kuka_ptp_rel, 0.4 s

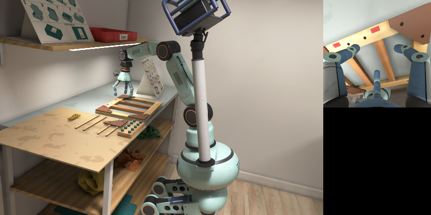R joints 26 20 78 6 70 112, 498 -221 74, 0 0 -100, -76 -65 0, 89, tips 0 -53 147, 45 26 146, -46 26 147. Torso joints 69. Base. Camera -142 1296 534, 23 -92 -31, -95 -27 12

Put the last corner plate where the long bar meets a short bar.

PTP_REL {A1 -8.98, A2 -9.62, A3 13.69, A4 -1.91, A5 -4.68, A6 -2.92}
GRIP(89.6)
